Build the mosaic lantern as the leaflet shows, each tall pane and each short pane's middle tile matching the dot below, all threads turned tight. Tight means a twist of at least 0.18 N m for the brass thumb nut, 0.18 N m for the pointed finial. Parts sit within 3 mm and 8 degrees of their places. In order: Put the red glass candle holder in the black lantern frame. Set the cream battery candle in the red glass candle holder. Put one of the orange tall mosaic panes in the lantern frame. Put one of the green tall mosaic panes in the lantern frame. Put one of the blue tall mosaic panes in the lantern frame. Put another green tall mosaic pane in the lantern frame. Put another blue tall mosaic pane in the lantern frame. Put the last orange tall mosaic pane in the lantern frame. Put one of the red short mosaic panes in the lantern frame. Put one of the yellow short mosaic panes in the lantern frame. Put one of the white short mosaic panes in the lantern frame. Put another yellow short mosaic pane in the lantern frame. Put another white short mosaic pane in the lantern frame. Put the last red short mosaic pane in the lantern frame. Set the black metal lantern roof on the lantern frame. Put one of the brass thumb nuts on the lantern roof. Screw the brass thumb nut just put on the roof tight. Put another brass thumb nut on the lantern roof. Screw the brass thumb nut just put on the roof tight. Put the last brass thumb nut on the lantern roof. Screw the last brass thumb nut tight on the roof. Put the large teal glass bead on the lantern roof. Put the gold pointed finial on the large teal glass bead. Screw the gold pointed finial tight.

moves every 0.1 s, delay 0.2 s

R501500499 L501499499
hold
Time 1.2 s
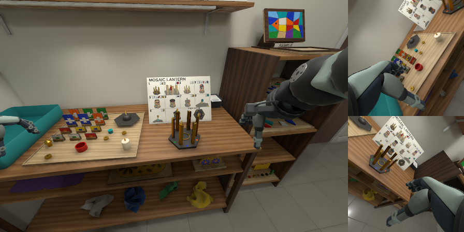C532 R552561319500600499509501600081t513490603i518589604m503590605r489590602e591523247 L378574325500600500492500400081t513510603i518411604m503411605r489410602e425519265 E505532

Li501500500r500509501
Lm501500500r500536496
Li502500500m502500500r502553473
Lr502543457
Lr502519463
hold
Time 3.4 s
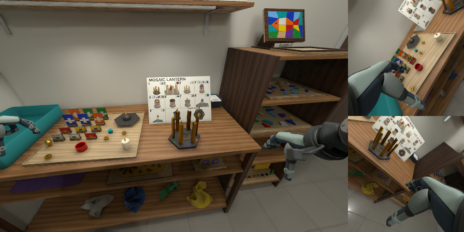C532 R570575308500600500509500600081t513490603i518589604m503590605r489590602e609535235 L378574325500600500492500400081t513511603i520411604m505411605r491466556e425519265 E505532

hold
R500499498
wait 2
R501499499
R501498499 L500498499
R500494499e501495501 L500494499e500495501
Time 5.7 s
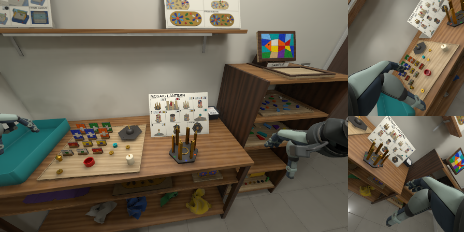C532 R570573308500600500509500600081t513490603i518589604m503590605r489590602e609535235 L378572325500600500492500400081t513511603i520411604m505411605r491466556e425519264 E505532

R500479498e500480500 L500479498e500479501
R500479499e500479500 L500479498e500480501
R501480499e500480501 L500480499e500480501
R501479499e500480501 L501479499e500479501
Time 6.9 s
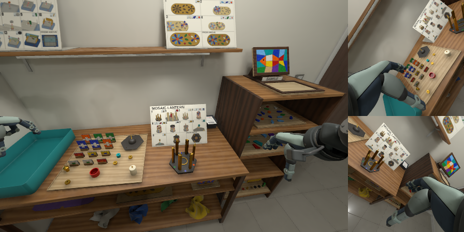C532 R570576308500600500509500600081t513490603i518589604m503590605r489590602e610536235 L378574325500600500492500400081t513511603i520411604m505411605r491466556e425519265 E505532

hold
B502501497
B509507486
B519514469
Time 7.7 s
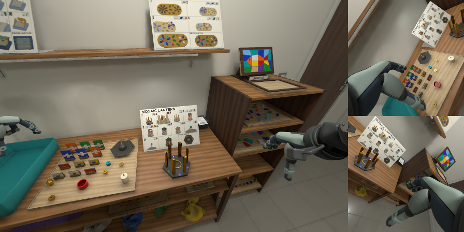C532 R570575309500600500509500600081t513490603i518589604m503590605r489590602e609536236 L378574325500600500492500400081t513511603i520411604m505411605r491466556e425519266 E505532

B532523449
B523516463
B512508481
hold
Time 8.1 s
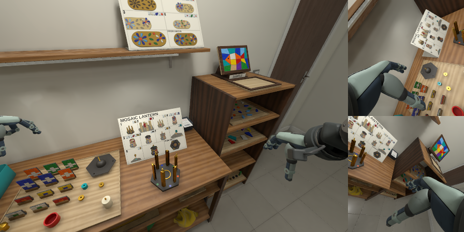C532 R570575307500600500509500600081t513490603i518589604m503590605r489590602e611536233 L379574324500600500492500400081t513511603i520411604m505411605r491466556e426519263 E505532

hold
hold
hold
hold
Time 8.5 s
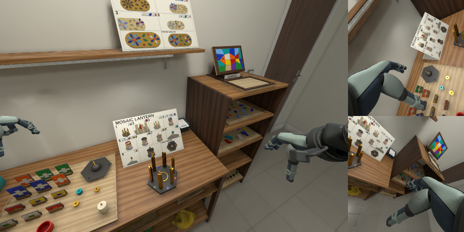C532 R570575308500600500509500600081t513490603i518589604m503590605r489590602e609536236 L378573324500600501492500400081t513511603i520411604m505411605r491466556e425519265 E505532

hold
hold
hold
hold
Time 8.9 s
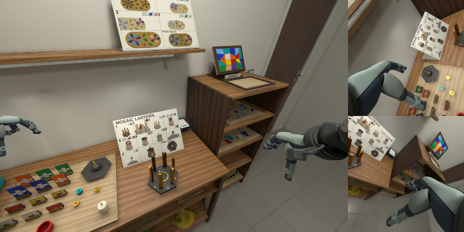C532 R570575308500600500509500600081t513490603i518589604m503590605r489590602e610535234 L378574325500600500492500400081t513511603i520411604m505411605r491466556e425519264 E505532

hold
E511508
E536526
E567549
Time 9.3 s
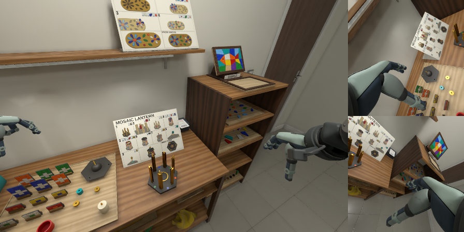C533 R571575308500600500510500600081t513490603i518589604m503590605r489590602e610535234 L379574326500600500491500400081t513511603i520411604m505411605r491466556e426519266 E506533

E589566
E592568
E572553
hold
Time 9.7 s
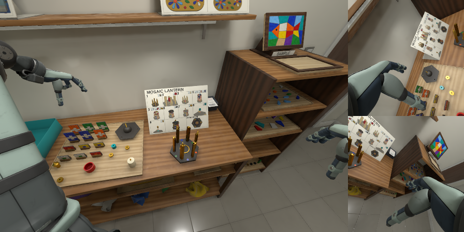C547 R593570282500600500542500591081t513490603i518589604m503590605r489590602e606530200 L418568361500600500459500409081t513511603i520411604m505411605r491466556e442513289 E525547

hold
hold
hold
hold
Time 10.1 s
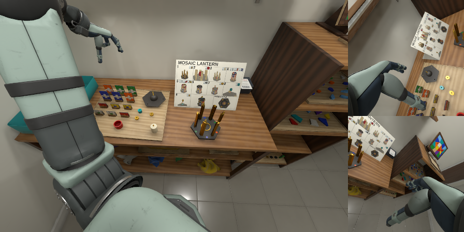C553 R600567269500600500554500584081t513490603i518589604m503590605r489590602e601528186 L438566373500600500446500416081t513511603i520411604m505411605r491466556e452511298 E533553

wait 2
L490499492498501503500t500497501i500506501m500503500
L480502485496501506500t500494501i500508501m500507500
L476517483496501506500t500491501m500509500
L479534484497501506500t500496500i500505500m500505500
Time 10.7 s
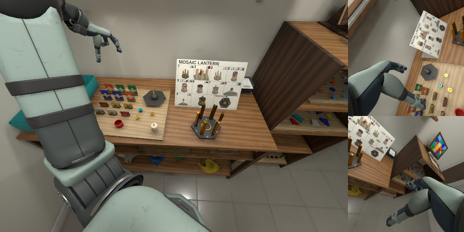C553 R600567269500600500554500584081t513490603i518589604m503590605r489590602e601528186 L434566370496600497446495416080t513508604i520417605m505414605r491466556e451511298 E533553

L485543489497501505500t500496500m500504500
L490546493498501503500t500490501i500505500m500505500r500500499
L491547493499500502500t500498500i501500500m500501500
L492547493499500502500i500499500m500501500
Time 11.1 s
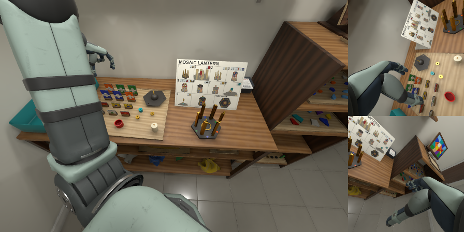C553 R600567269500600500554500584081t513490603i518589604m503590605r489590602e601528186 L427584365489599493445488418065t513500605i520422605m505421605r491466556e454515304 E533553

L492547493499501502500m500499500
L492547494499500503500t500501500r500500501
L493547494499500502500
L494547494499501502500e497524523
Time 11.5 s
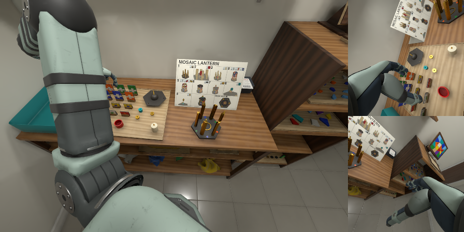C553 R600567269500600500554500584081t513490603i518589604m503590605r489590602e601528186 L423606363486599491445485418066t513500604i520422605m505421605r491466555e455522313 E533553

L493547494499500502500
L493546494499500502500
L493547493499500502500
L493547493499500503500
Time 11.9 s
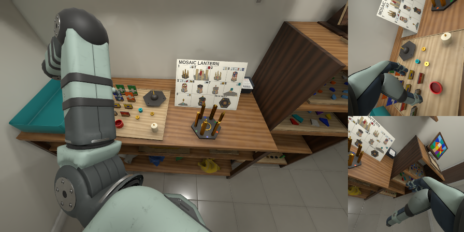C553 R600568269500600500554500584081t513490603i518589604m503590605r489590602e601528186 L420627361483598489445482419066t513500605i520422605m505421605r491466556e451533322 E533553

L493547494499501502500
L493545495499501502500
L494541495499500502500
L495536496
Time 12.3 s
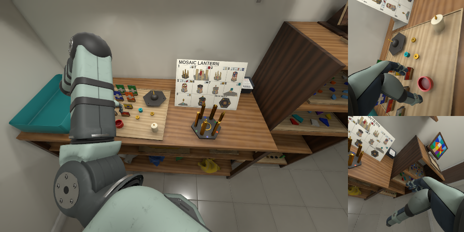C553 R600567269500600500554500584081t513490603i518589604m503590605r489590602e601528186 L417649358480597487445478419066t513500605i520422605m505421605r491466556e446546329 E533553

L498527497500500501500
L499518498
L500509499
hold
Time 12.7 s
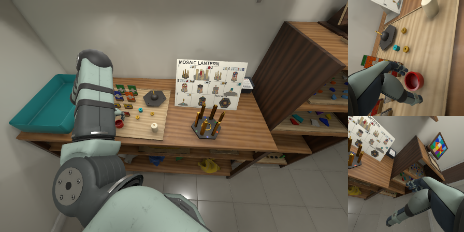C553 R600567269500600500554500584081t513490603i518589604m503590605r489590602e601528185 L415662357478597486446476419066t513500605i520422605m505421605r491466556e443556331 E533553

hold
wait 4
L500498498
hold
hold
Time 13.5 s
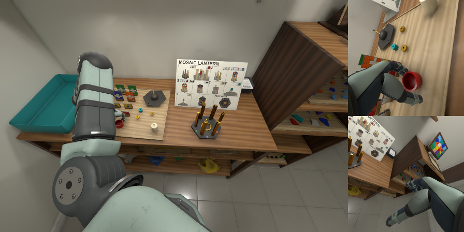C553 R600567269500600500554500584081t513490603i518589604m503590605r489590602e601528186 L415663357478597487446477419066t513500605i520422605m505421605r491466556e442556332 E533553

hold
L502502501501500500500
L503504502
L502502502501500500500
hold
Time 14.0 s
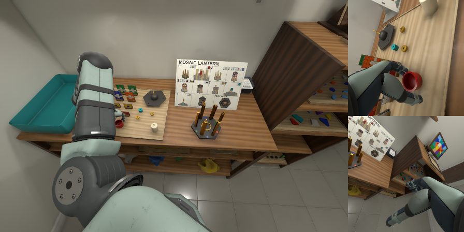C553 R600567269500600500554500584081t513490603i518589604m503590605r489590602e601528186 L416663358478597487446477419066t513500605i520422605m505421605r491466556e442557332 E533553

hold
hold
L500501498t500497500i500503500m500504500
L500502498t500496500i500505500m500505500
L500501499t500496500m500505500
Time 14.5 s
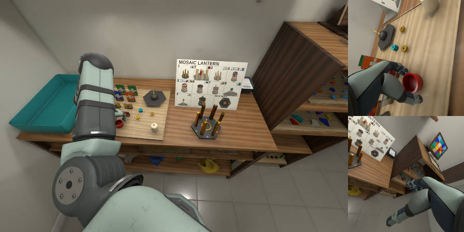C553 R600567269500600500554500584081t513490603i518589604m503590605r489590602e601528186 L416664358478597488445478419066t513500605i520422605m505421605r491466556e442557332 E533553

Lt500496500i500505500m500505500
Lt500496500i500505500m500505500
Lt500496500i500505500m500505500
Lt500496500i500505500m500505500
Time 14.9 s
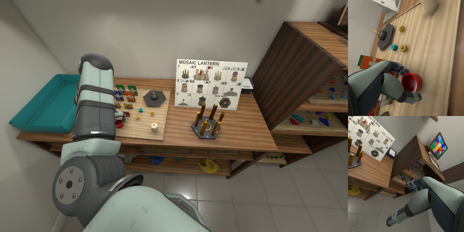C553 R600567269500600500554500584081t513490603i518589604m503590605r489590602e601528186 L416665358478597488445478419054t513495605i520428605m505428605r491466556e442557332 E533553

Lt500496500i500505500m500505500
Lt500496500i500505500m500505500
Lt500497500i500501500m500501500
Lt500490499i500503499m500503499r500500498
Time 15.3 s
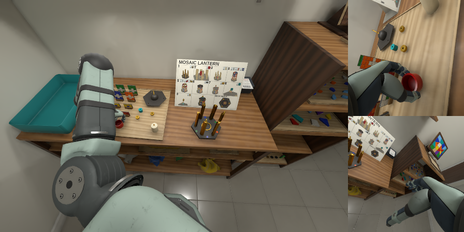C553 R600567269500600500554500584081t513490603i518589604m503590605r489590602e601528186 L416665358478597488445478419046t513492605i520434605m505433606r491466556e442557332 E533553

Lt501483498i499506499m500506498
Lt501482498i499508499m500508498r500500497
L501498499t501482497i499510499m500510498
L504490499r500500498
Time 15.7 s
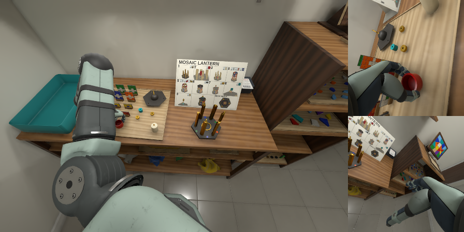C553 R600567269500600500554500584081t513490603i518589604m503590605r489590602e601528186 L416665358478597488446478419043t513490605i520434605m505433605r491466554e442557332 E533553

L511481499500501500500m500510498r500500498
L527476499500503500500r500500498
L543474498500504500500
L552472497500504500500r500500498
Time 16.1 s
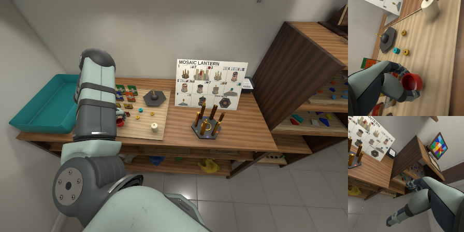C553 R600567269500600500554500584081t513490603i518589604m503590605r489590602e601528186 L423658358478597488444478420043t513490604i520434605m505434605r491466551e449551331 E533553

L555472497500504500500e550475487
L554472497500504500500
L553472498500504500500r500499498
L553472498500504500500
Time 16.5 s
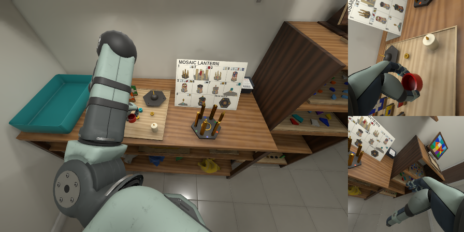C553 R600567269500600500554500584081t513490603i518589604m503590605r489590602e601528186 L446646358477597490439478424043t513490604i520434605m505434605r491466549e469539325 E533553

L552472497499505500500
L553472498499505499500
L554473498500504499500r500499499
L554474498500504500500
